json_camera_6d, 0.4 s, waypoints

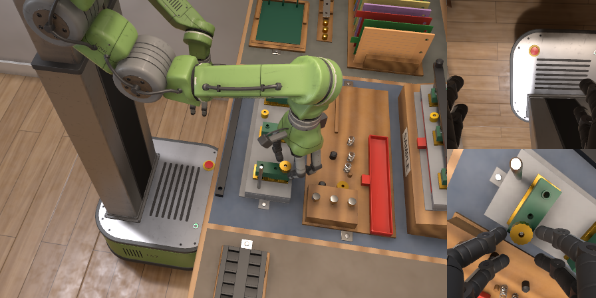R 149 28 945, 0 56 83, -43 -75 51, 32, tips 18 -24 147, 18 24 146, -18 23 147, -18 -23 147. L -67 -178 1438, 1 56 83, -16 82 -55, 126, tips 18 74 147, 18 -74 147, -18 -74 147, -18 74 147. Base. Camera 1692, -1 -56 -83
{"right": {"position": [0.149, 0.028, 0.945], "rotation": [-0.903, 0.354, -0.244, -0.430, -0.746, 0.508], "gripper": 0.032, "thumb": [0.018, -0.024, 0.147], "index": [0.018, 0.024, 0.146], "middle": [-0.018, 0.023, 0.147], "ring": [-0.018, -0.023, 0.147]}, "left": {"position": [-0.067, -0.178, 1.438], "rotation": [0.986, 0.133, -0.097, -0.165, 0.817, -0.552], "gripper": 0.126, "thumb": [0.018, 0.074, 0.147], "index": [0.018, -0.074, 0.147], "middle": [-0.018, -0.074, 0.147], "ring": [-0.018, 0.074, 0.147]}, "base": [0.000, 0.000, 0.000]}

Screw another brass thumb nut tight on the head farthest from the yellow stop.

{"right": {"position": [0.137, 0.020, 0.951], "rotation": [-0.241, 0.800, -0.550, -0.971, -0.195, 0.142], "gripper": 0.029, "thumb": [0.018, -0.021, 0.147], "index": [0.018, 0.022, 0.146], "middle": [-0.018, 0.020, 0.147], "ring": [-0.018, -0.020, 0.147]}, "left": {"position": [-0.067, -0.178, 1.438], "rotation": [0.986, 0.133, -0.098, -0.165, 0.817, -0.553], "gripper": 0.126, "thumb": [0.018, 0.074, 0.147], "index": [0.018, -0.074, 0.147], "middle": [-0.018, -0.074, 0.147], "ring": [-0.018, 0.074, 0.147]}, "base": [0.000, 0.000, 0.000]}
